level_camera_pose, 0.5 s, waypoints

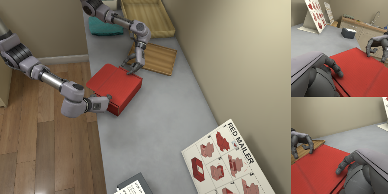R -106 895 640, -4 66 75, 100 8 -2, 33, tips 15 11 124, 23 75 125, 5 44 74, -11 40 66, -27 37 60. L 8 894 838, -66 66 -35, -53 -8 84, 34, tips 16 -11 125, 23 -76 126, 5 -44 74, -11 -40 66, -27 -38 60. Base. Camera 986, 10 80 59, 99 -12 0
R473724410496566575600508498033t500500500i500500500m500500500r500500500l500500500 L502724460434566465447492584034t500500500i500500500m500500500r500500500l500500500 B500500500

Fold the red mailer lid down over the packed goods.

R478725407496567574600509497041i501517500 L506725457434567465447491584042t500500499i501485500
